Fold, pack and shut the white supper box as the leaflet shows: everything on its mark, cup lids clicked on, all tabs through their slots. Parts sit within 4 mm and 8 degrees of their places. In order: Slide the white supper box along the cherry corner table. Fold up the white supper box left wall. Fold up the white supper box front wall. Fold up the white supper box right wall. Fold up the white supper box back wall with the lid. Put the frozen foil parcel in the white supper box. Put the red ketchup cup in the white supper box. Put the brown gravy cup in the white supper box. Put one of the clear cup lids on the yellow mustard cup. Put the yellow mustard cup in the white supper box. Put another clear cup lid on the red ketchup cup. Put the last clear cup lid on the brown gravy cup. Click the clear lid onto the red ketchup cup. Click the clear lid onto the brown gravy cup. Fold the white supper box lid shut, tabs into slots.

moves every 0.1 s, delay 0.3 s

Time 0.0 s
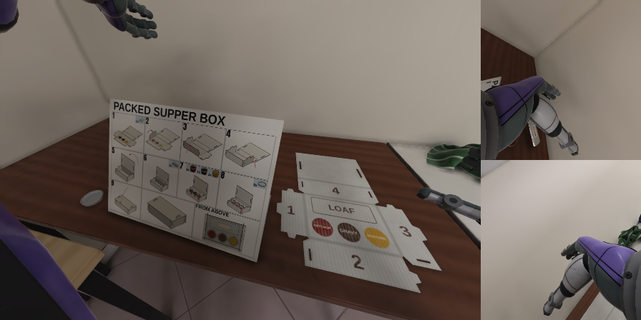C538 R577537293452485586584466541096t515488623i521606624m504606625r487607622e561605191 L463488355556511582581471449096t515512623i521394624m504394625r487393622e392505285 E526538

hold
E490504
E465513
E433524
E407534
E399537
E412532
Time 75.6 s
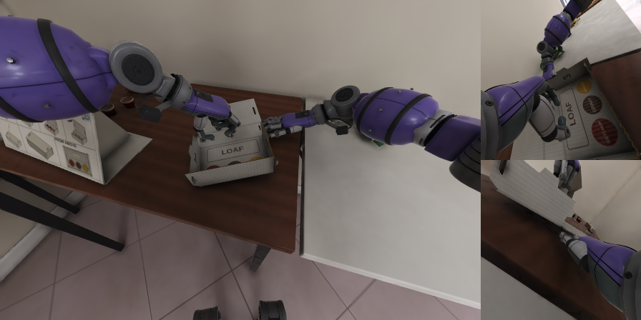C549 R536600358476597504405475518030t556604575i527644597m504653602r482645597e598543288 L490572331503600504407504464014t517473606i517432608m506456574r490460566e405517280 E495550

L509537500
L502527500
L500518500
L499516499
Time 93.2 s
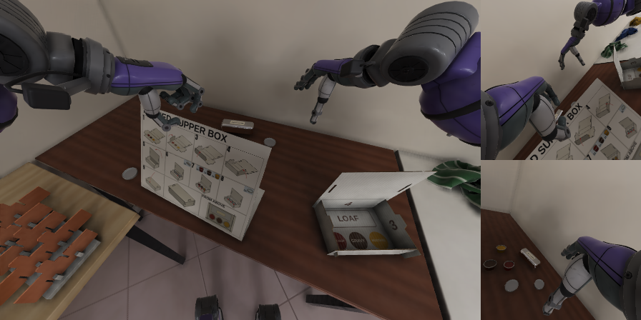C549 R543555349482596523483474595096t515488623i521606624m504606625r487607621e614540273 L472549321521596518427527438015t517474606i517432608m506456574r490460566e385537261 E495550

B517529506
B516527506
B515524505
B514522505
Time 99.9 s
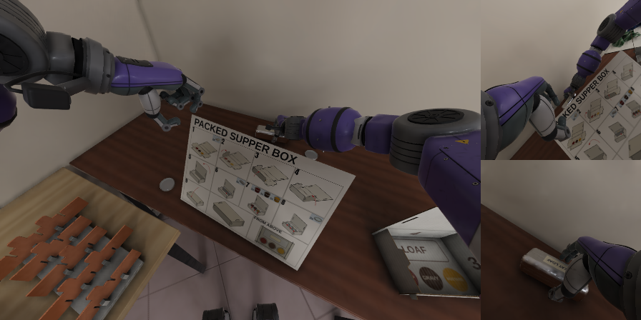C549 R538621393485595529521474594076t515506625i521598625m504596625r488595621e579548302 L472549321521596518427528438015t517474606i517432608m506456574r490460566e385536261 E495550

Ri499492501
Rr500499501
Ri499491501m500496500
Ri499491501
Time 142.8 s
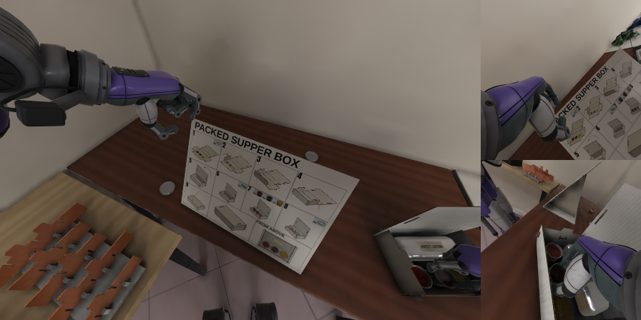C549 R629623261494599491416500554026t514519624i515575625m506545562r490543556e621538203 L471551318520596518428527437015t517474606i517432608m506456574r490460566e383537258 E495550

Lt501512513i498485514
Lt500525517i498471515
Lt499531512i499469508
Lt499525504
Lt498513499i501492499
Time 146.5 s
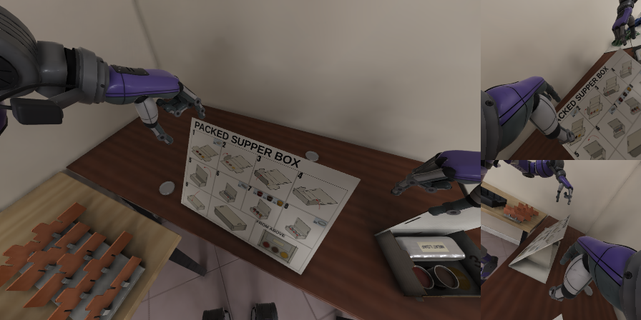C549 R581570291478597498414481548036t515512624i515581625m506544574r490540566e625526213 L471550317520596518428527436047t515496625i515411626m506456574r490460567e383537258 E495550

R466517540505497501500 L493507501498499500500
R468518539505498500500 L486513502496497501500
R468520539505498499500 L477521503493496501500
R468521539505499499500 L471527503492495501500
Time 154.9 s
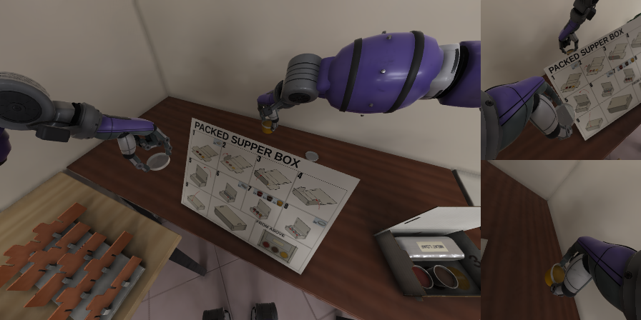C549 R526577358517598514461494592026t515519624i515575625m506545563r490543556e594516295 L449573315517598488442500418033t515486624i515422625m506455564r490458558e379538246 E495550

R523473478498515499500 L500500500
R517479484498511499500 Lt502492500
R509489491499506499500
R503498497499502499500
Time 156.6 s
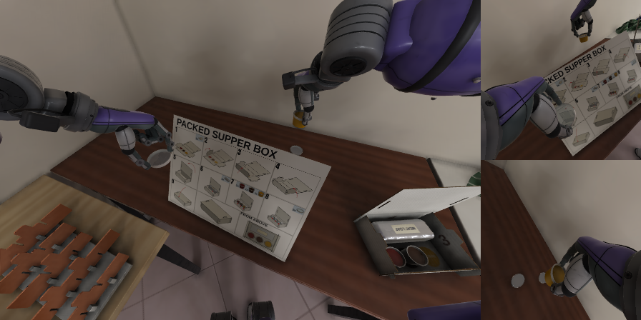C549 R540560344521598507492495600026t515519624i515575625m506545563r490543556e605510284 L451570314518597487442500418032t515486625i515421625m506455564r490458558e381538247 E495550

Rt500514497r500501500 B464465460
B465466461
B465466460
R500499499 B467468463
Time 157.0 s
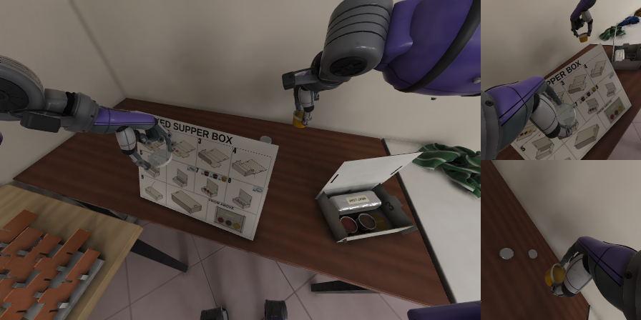C549 R540560344520598507492495600026t515519624i515575625m506545563r490543556e605510283 L451570314518598487442500419032t515485624i515421625m506455564r490458558e381538247 E495550

B469469465
B472472468
B476476473
B480480477
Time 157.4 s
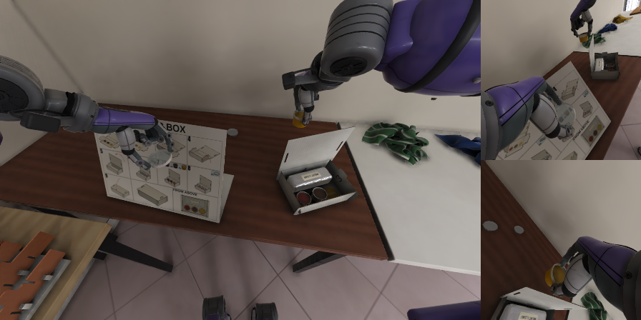C549 R540560344520598507492495600026t514519624i515575625m506545563r490543556e605510283 L451570314518598487442500418032t515485624i515421625m506455564r490458558e381538247 E495550

B484484482
B489489487
Lt501492499 B495494493
hold
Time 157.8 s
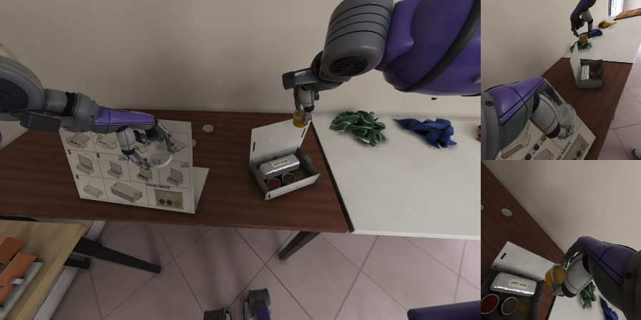C549 R540560344520598507492495600026t514519624i515575625m506545563r490543556e604510285 L451570314518598487442500418032t515485624i515421625m506455564r490458558e380538247 E495550

hold
hold
hold
hold
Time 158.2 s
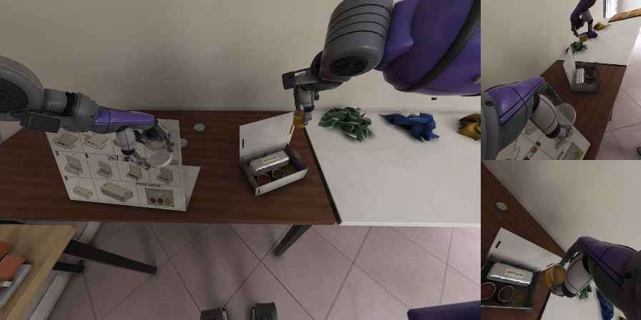C549 R540560344520598507492495600026t514519624i515575625m506545563r490543556e602510286 L451570314518598487442500418032t515485624i515421625m506455564r490458558e379538246 E495550

hold
hold
R502512500500504500500
R505525500500509500500
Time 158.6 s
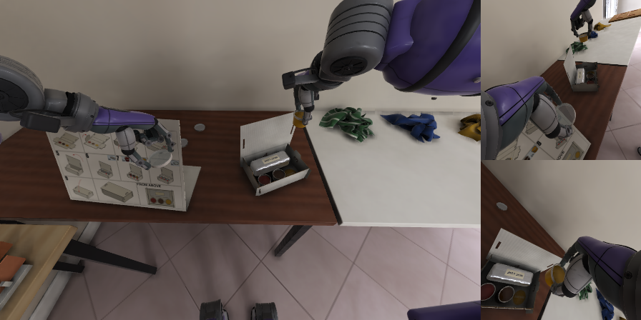C549 R540560344520598507492495600026t514519624i515575625m506545563r490543556e602510286 L451570314518598487442500418032t515485624i515421625m506455564r490458558e379538247 E495550

R508537501500514500500
R510544502500517500500e491516512
R511549502500518500500e489517513
R510549501500518500500
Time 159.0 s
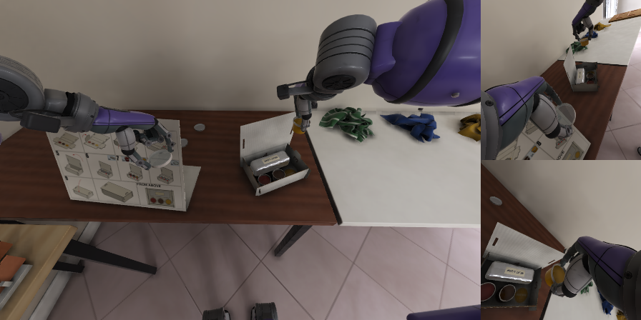C549 R542570344521598504504495600026t514519624i515575625m506545563r490543556e601514289 L451570314518598487442500418032t515485624i515421625m506455564r490458558e379538247 E495550

R510547500500517500500
R509543501501516500500
R507533501501514500500
R506523500500511500500e490510507
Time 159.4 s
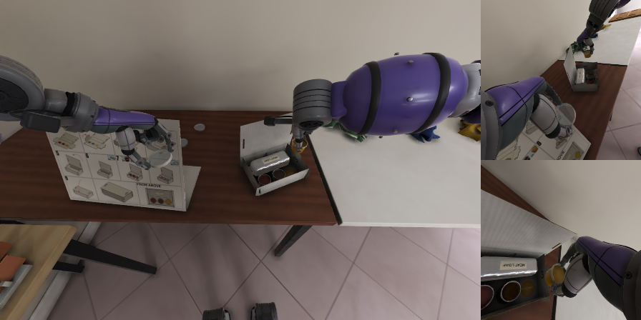C549 R547591344521598498531495595026t514519624i515575625m506545563r490543556e596523294 L451570314518598487442500418032t515485624i515421625m506455564r490458558e379538246 E495550

R504512500500506500500
hold
R500500500
hold
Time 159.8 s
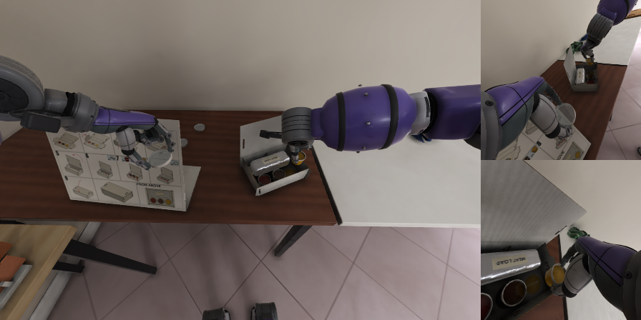C549 R549602344521598495546495589026t514519624i515575625m506545563r490543556e593528297 L451570314518598487442500418032t515485624i515421625m506455564r490458558e379538246 E495550

hold
R499510501
R498522501
R498530500
R499532500
R500529500
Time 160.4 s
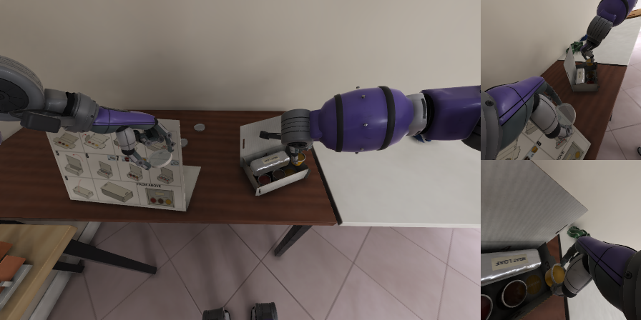C549 R549605345521598495546495589026t514519624i515575625m506545563r490543556e592531298 L451570314518598487442500418032t515485624i515421625m506455564r490458558e379538247 E495550

R500524500e493510503
R500517500
R500511500500500500500
hold
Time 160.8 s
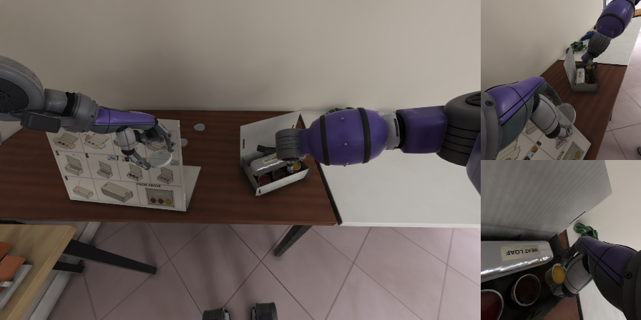C549 R549618345521598495546495589026t514519624i515575625m506545563r490543556e589537299 L451570314518598487442500418032t515485624i515421625m506455564r490458558e379538246 E495550

hold
R500500500
hold
Rt501511498i501489498
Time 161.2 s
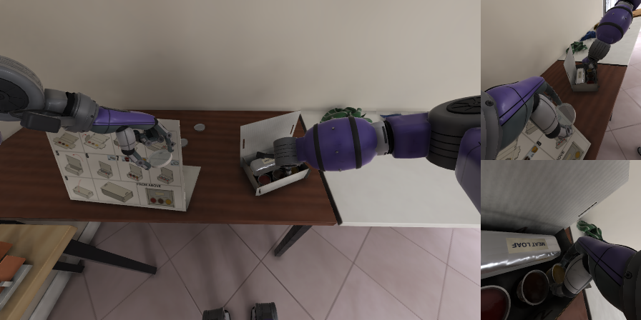C549 R549622345521598495546495589026t514519624i515575625m506545563r490543556e588539299 L451570314518598487442500418032t515485624i515421625m506455564r490458558e379538247 E495550

Rt500504500i500496500
Rt500499500i500501500
Rt500499500i500501500
Rt500498500i500502500
Rt500498500i500502500
Rt500494500i500505500m500500502r500499502
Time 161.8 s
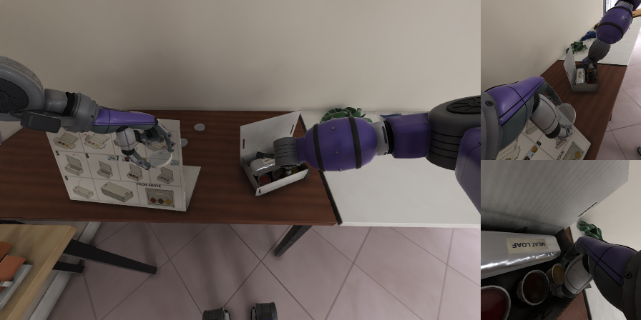C549 R549622345521598495546495589029t514517624i515577625m506545563r490543556e588539299 L451570314518598487442500418032t515485624i515421625m506455564r490458558e379538246 E495550

Rt500495500m500499506r500499505
Rm500500506r500499505
Rt501499500m500500506r500499505
Rm500500505r500499505
Rm500499504r500499504
Rm500499503r500499503
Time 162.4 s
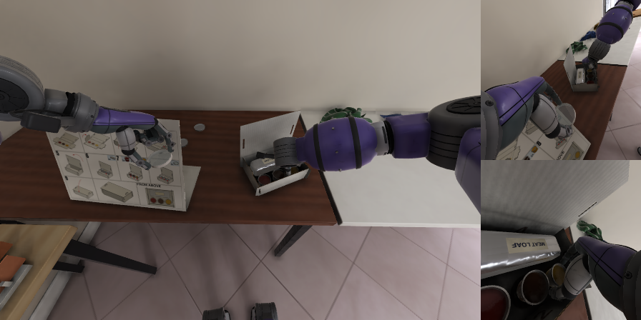C549 R549623345521598495546495589036t514512624i515582625m506544569r490542560e588539299 L451570314518598487442500418032t515485624i515421625m506455564r490458558e379538246 E495550

hold
R500499500m500500501
R500490500
R500478500
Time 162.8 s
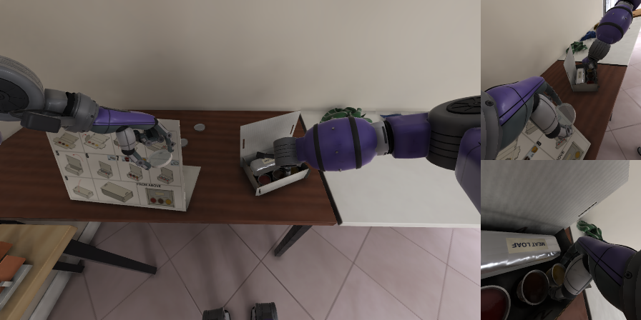C549 R549623345521598495546495589036t515512624i515582625m506543574r490541566e588539299 L451570314518598487442500418032t515485624i515421625m506455564r490458558e379538246 E495550

R500465500
R501457499e510476496
R506460499500494501500e518476489
R511468499501487503500e527481480 L502500500
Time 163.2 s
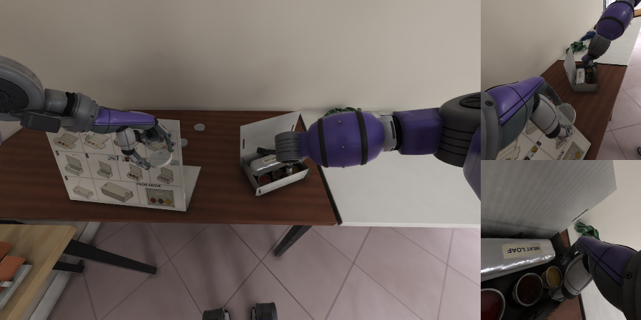C549 R549613345521598495546495589036t515512624i515582625m506543574r490540566e590535298 L451570314518597487442500418032t515485624i515421625m506455564r490458558e379538246 E495550

R515475500502483504500 L512504503
R516478499501482504500 L525509506
R516479500501482504500 L537514510
R515481500501483504500 L545517513500499500500
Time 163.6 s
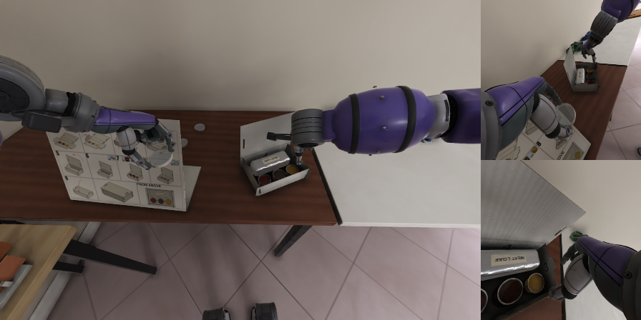C549 R553598345518598500531494595036t515512624i515582625m506543574r490540566e601526290 L453570314518597487442500418032t515485624i515421625m506455564r490458558e380539248 E495550

R516481500501482504500 L550518514
R516481500500482505500 L551518514
R515481500500482505500 L551518513e533515536
R515482500500482505500 L551519513500499499500e536514533
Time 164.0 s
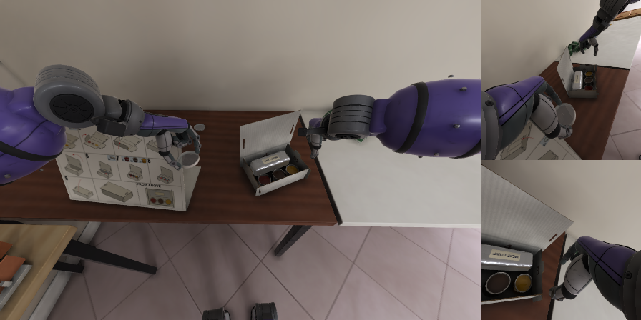C549 R559590345511599505504494600036t515512624i515582625m506543574r490540566e614524276 L472577320518597487443499418032t515485624i515421625m506455564r490458558e389546264 E495550

R515484500499483504500 L549518513e537514529
R515484500499482504500 L549518514
R515484500499482504500 L550519514
R514484501499482504500 L551519514501499500500
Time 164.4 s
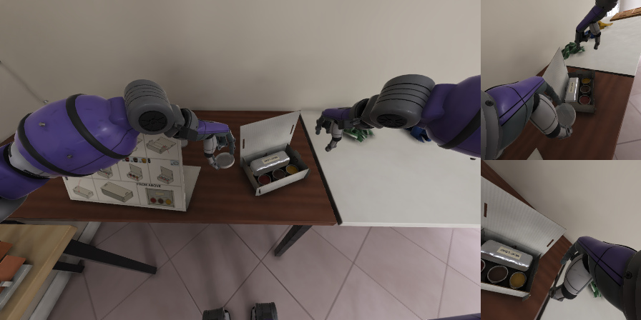C549 R565582345503600506478494597036t515512624i515582625m506543574r490540566e620524263 L493585326519597486443499418032t515485624i515421625m506455564r490458558e404553279 E495550

R511487501498482504500 L549518514500498499500
R510490500498482504500 L548518515500497499500
R509490500498482504500 L547519517500495498500e545508511
R510489500497481504500 L548520519500492497500e547508508
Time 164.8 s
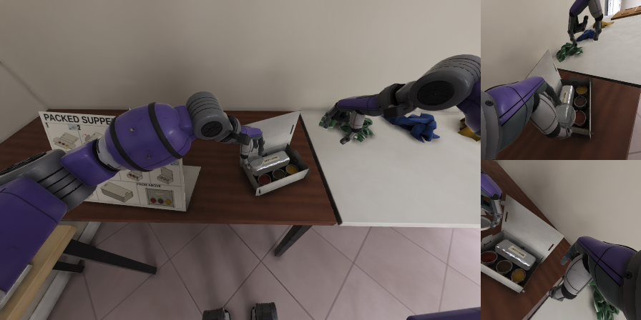C549 R571575345495600504453494588036t515512624i515582625m506543574r490540566e623524258 L516593332519597486444499417032t515485624i515421625m506455564r490458558e424559289 E495550

R512486500497482503500 L546520519500490498500e548508505
R515482500497482503500 L545520517500490499500e550506502
R515481500497483503500 L537516513500492499500e541499502
R513484500498485502500 L527511510501495499500e529493502
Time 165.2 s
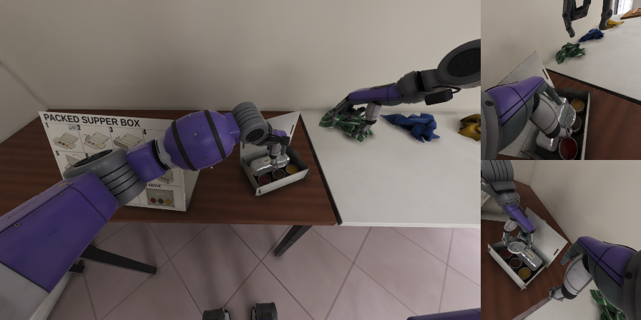C549 R575570345489599498431494572036t515512624i515582625m506543574r490540566e622524260 L536602340523596487453499412032t515485624i515421625m506455564r490458558e445562293 E495550

R507491500499491501500 L513506507e514494501
hold
R500501500499500500500
R500501500
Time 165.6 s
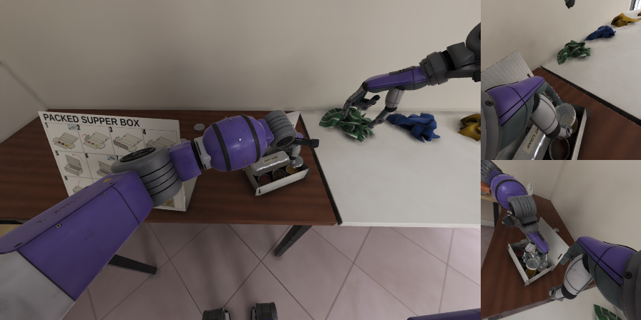C549 R581563345487599493418493557036t515512624i515582625m506543574r490540566e620522264 L549607344525596489460500409032t515485624i515421625m506455564r490458558e459560294 E495550

hold
hold
hold
hold
hold
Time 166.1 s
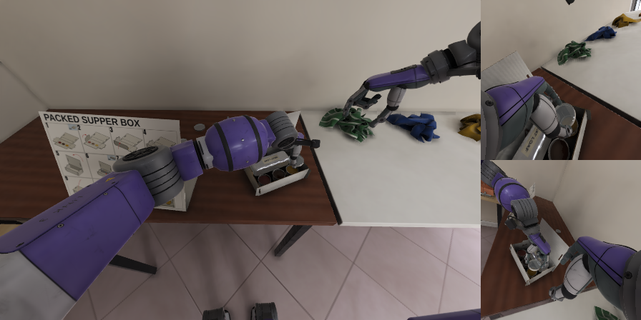C549 R581564345487599493418493557036t515512624i515582625m506543574r490540566e620522265 L549607345525596489460500408032t515485624i515421625m506455564r490458558e459560294 E495550

hold
L500512501e500500500
L500524501e502501500
L500529500500499500500e504505497
L500526500
L500521500
L500513500
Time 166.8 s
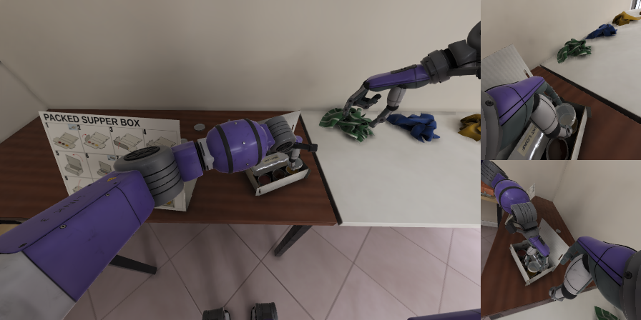C549 R581563345487599493418493557036t515512624i515582625m506543574r490540566e620522265 L549613345525596489460500408032t515485624i515421625m506455564r490458558e460561293 E495550

L500505500
hold
hold
Lt501494500i500505500
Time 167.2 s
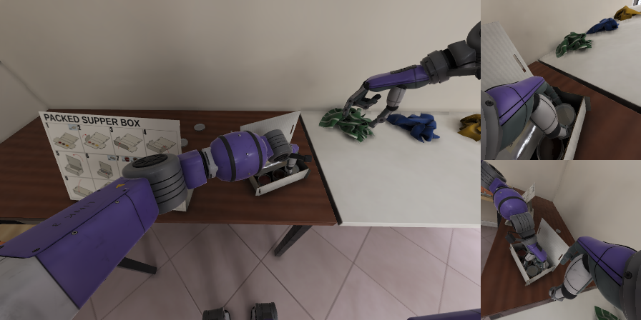C549 R581564345487599493418493557036t515512624i515582625m506543574r490540566e620522265 L549621345525596489461500408032t516485624i515421625m506455564r490458558e461564292 E495550

Lt500498500i500502500
Lt500501500i500499500
Lt500502500i500499500
Lt500502500i500498500
Lt500503500i500498500
Lt500503500i500497500
Li500498500m500501504r500501503
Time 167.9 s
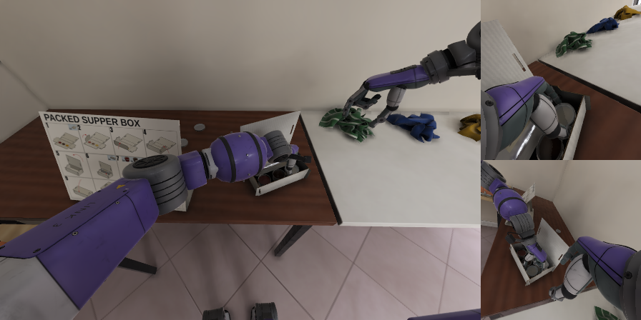C549 R581564345487599493418493557036t515512624i515582625m506543574r490540566e620522265 L549621345525596489461500408036t516487624i515419625m506455564r490458558e461564292 E495550

Lm500500506r500501505
Lm500500506r500502506
Lt499500500m500500505r500501505
Lm500501504
L501499500r500500502
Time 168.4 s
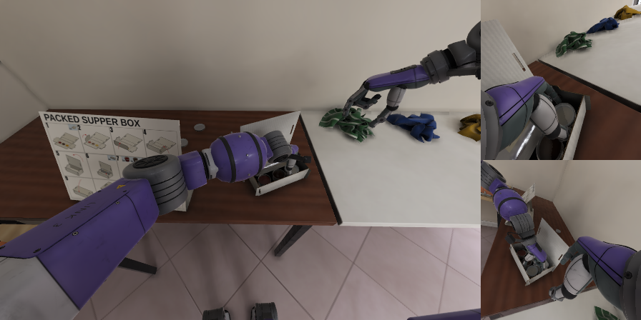C549 R581564345487599493418493557036t515512624i515582625m506543574r490540566e620522265 L549621345525596489461500408039t516490624i515417625m506456570r490459562e461564292 E495550

L501491500
L500480500
L498467500e491483509
L494459498500501500500e485476512
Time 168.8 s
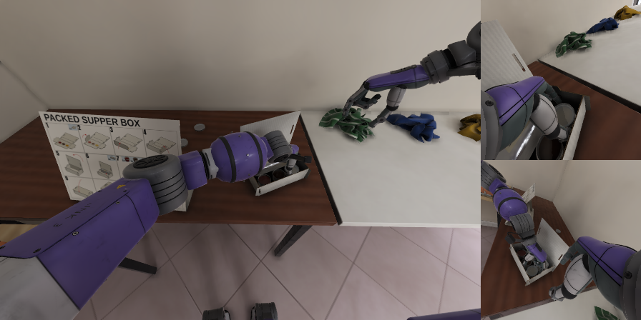C549 R581564345487599493418493557036t515512624i515582625m506543574r490540566e620522265 L549620345525596489461500408038t515490624i515417625m506457574r490460566e461564292 E495550

L479466493500505500500e469481509
L463476487501508501500e454489504
L454481485502509501500e447492499
L455482484502509500500e448491495
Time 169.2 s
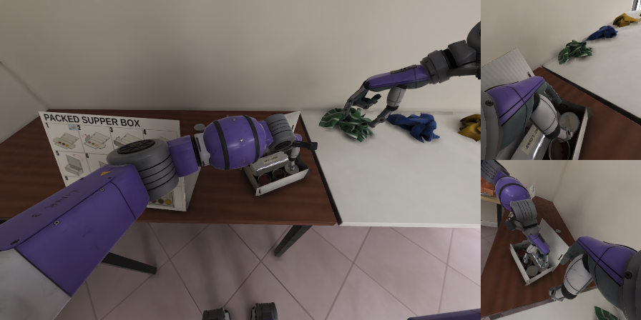C549 R581564345486599493418493557036t515512624i515582625m506543574r490540566e619522265 L545605343525596489458501409038t515490624i515417625m506457574r490460566e453556296 E495550

L455481484502509501500e449489492
L455482484502509501500e452488489
L454481484502508501500e453487485
L455481484502507501500e455486482
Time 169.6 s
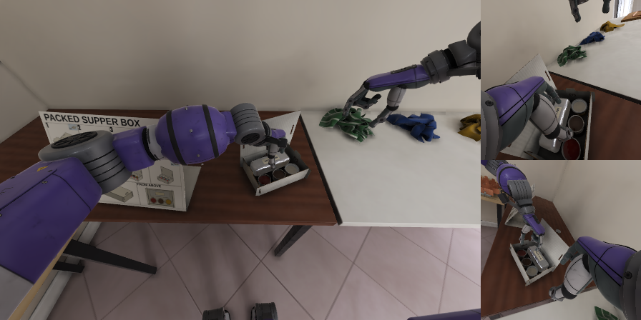C549 R581564345486599493418493557036t515512624i515582625m506543574r490540566e620522265 L525596336523597491447504415038t515490624i515417625m506457574r490460566e430552294 E495550

L455481484502505500500e455486479
L456481483502504500500e458486476
L456481483e460486473
L455481483501502501500e462485469
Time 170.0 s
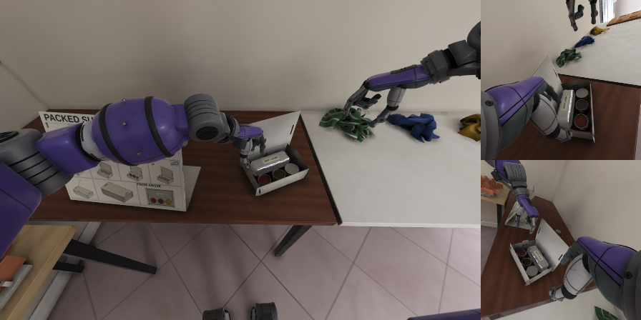C549 R581564345486599492418493557036t515512624i515582625m506543574r490540566e620522265 L506588329521597493439508421038t515490624i515417625m506457574r490460566e410546286 E495550

L454482482e463485465
L456482482500501500500e466485463
L455482482500500500500
L455481482501501500500
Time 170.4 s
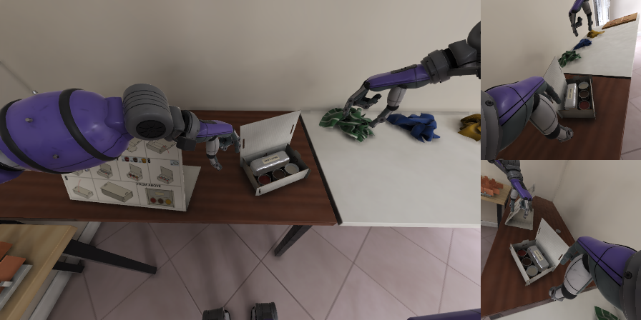C549 R581564345486599493418493557036t515512624i515582625m506543574r490540566e620522265 L486580322520598495437509423038t515490624i515417625m506457574r490460566e394540272 E495550

L456481482
L459483483
L466487486500500500500
L475490491
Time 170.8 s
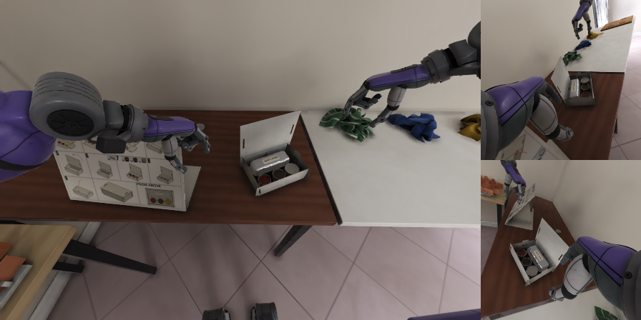C549 R581563345486599493418493557036t515512624i515582625m506543574r490540566e620522265 L467571313521598496436511424038t515490624i515417625m506457574r490460566e381534253 E495550

L487495495
hold
hold
hold
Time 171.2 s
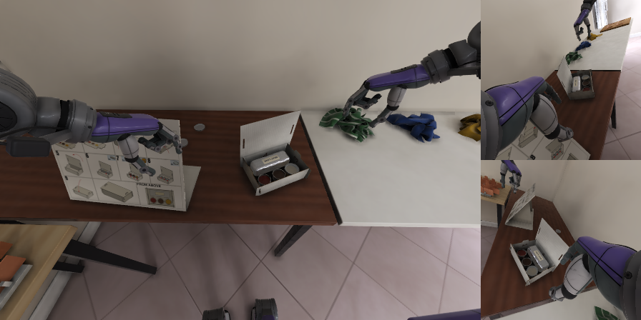C549 R581563345486599493418493557036t515512624i515582625m506543574r490540566e620522265 L456567309521598497436511424038t515490624i515417625m506457574r490460566e377531241 E495550

hold
B501501502
B505505506
B510511512
B514516518
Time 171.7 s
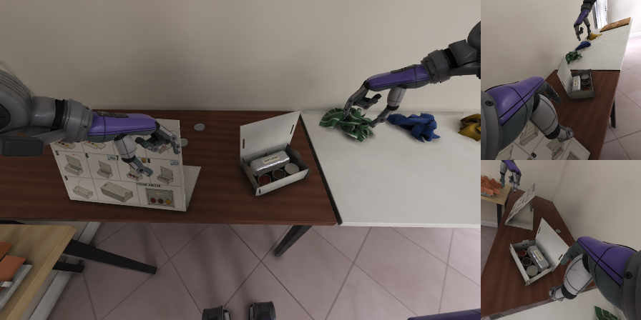C549 R581563345487599493418493557036t515512624i515582625m506543574r490540566e619522265 L456567309520598496436511424038t515490624i515417625m506457574r490460566e377531241 E495550

L497501502500500500500 B519521525
B522526530
B526530535
B528533538
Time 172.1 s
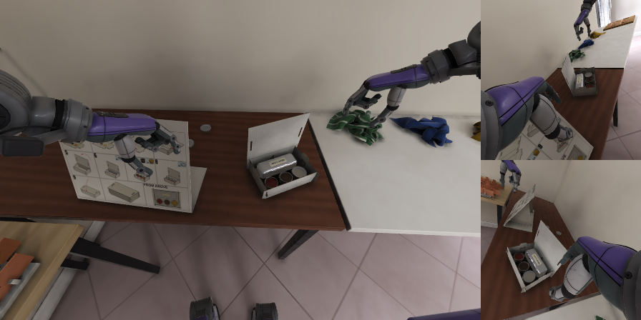C549 R581563345486599493418493557036t515512624i515582625m506543574r490540566e618522267 L456567309520598496436511424038t515490624i515417625m506457574r490460566e375531241 E495550

B530536541
B531537542
B532536543
B531536542
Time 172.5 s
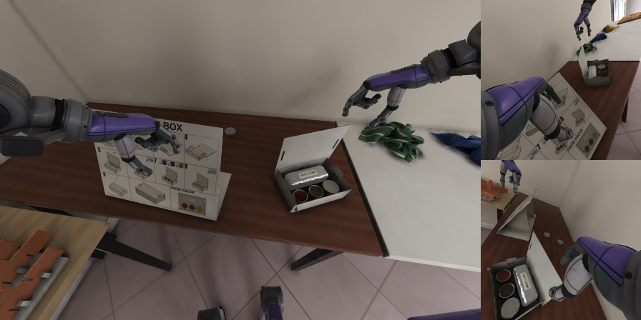C549 R581563345486599493418493557036t515512624i515582625m506543574r490540566e616522268 L456567309520598497436510424038t515490624i515417625m506457574r490460566e374531241 E495550

B530536542
L500500499 B529534540
B526531535
B524528532
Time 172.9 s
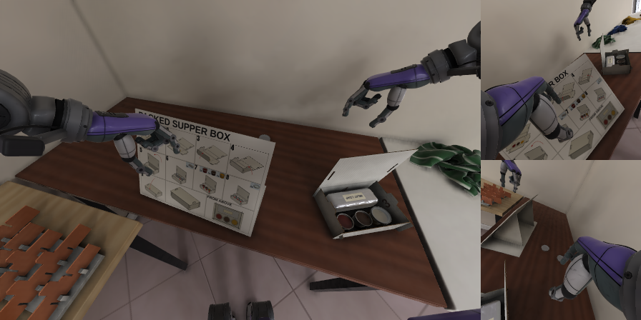C549 R581564345486599492418493557036t515512624i515582625m506543574r490540566e616522268 L456567309520598497436510424038t515490624i515417625m506457574r490460566e374531240 E495550

B520523527
B516517521
B511512515
B506507509
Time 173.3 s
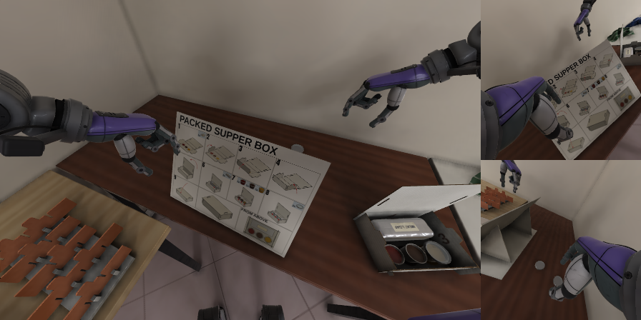C550 R581563345487599492418493557036t515512624i515582625m506543574r490540566e618522267 L456567309520598496436511424038t515490624i515417625m506457574r490460566e376531241 E495550

hold
hold
hold
hold
